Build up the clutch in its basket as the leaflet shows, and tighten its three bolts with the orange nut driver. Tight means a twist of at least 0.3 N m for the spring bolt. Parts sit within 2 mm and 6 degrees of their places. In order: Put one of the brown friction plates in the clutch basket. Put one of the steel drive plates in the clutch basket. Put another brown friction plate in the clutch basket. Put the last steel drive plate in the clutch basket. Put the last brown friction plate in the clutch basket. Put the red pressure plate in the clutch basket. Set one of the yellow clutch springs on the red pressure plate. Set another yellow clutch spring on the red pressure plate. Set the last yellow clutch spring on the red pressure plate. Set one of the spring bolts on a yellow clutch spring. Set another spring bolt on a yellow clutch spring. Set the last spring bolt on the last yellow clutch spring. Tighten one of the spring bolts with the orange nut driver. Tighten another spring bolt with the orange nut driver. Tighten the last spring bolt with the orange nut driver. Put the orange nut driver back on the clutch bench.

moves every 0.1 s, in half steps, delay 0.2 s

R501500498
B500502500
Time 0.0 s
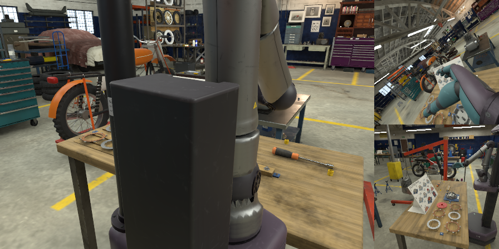C519 R523530455411510544542484589096t515488623i521606624m504606625r487607622l472604602e519474355

B499507500
B497515500
B496523500
B495531501
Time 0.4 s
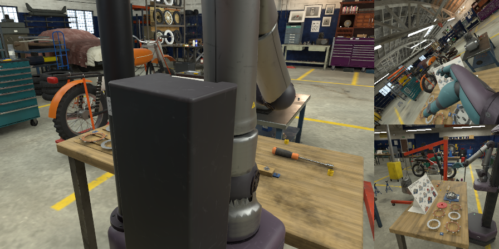C519 R522530455411510544542484589096t515488623i521606624m504606625r487607622l472604602e518474355

B494537501
B493543501
B492548500
B491554500
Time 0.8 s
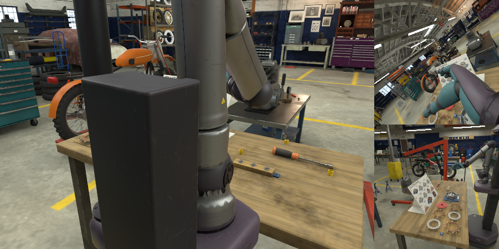C519 R509530463411510544542484589096t515488623i521606624m504606625r487607622l472604602e507474362

B491558501
B490562501
B489565501
B489568501
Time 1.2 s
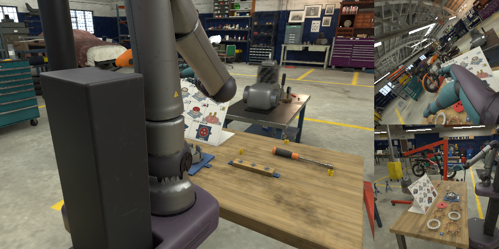C519 R487530475411510544542484589096t515488623i521606624m504606625r487607622l472604602e486474373

B489569501
B489570501
B489570501
R501498498 B489569501
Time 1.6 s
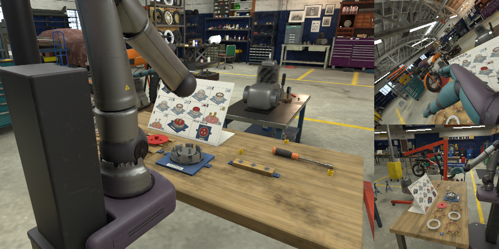C519 R460530490410510543541484590096t515488623i521606624m504606625r487607622l472604602e460474388

B489567501
B489564501
B490561501
B491557501
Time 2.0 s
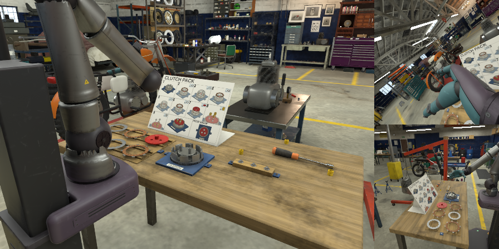C519 R433530505410510543541484590096t515488623i521606624m504606625r487607622l472604602e433474403

B491552501
B492547501
B493541500
B495535500
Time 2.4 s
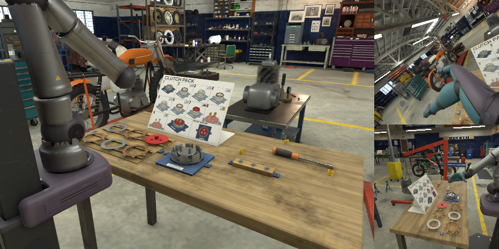C519 R411530517410510543541484590096t515488623i521606624m504606625r487607622l472604602e410474415

B496528500
B497521501
B498513500
B499506500
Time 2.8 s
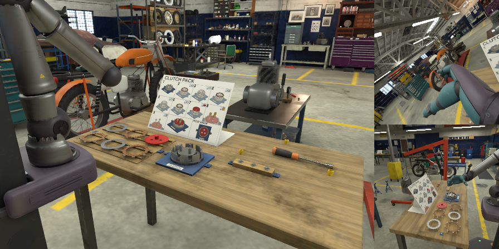C519 R398530524410510543541484590096t515488623i521606624m504606625r487607622l472604602e396474423

hold
hold
hold
hold
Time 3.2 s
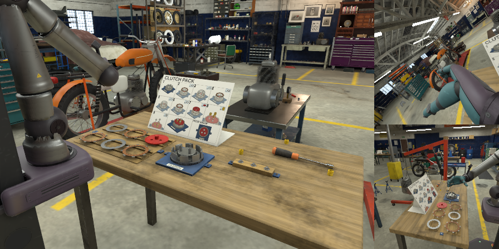C519 R397529525410510543541484590096t515488623i521606624m504606625r487607622l472604602e393474425

R501498498
R501488498e500490500
R502474499e500476500
R501458498e500460500
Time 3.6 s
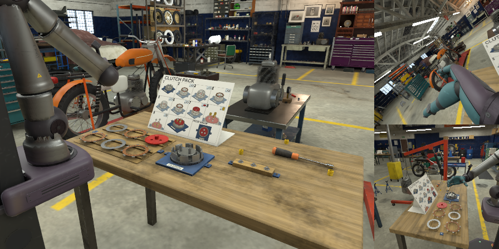C519 R396529525410510543541484590096t515488623i521606624m504606625r487607622l472604602e393474425

R501444498e497450495
R501434498e495446490
R501434496e496446493
R501438496e497444495
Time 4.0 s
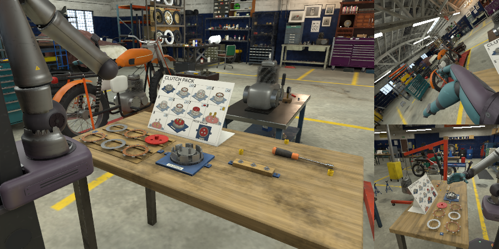C519 R396523525410510543541484590096t515488623i521606624m504606625r487607622l472604602e393470425

R501442498e500444500
R502444499e500444500
R501444498e500444500
R501444498e501444502
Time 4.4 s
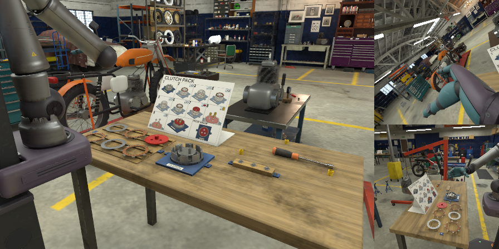C519 R396513525410510543541484590096t515488623i521606624m504606625r487607622l472604602e392461424

R501444498e499442502
R501444498e501442502
R501442498e500442500
R501444498e502442501
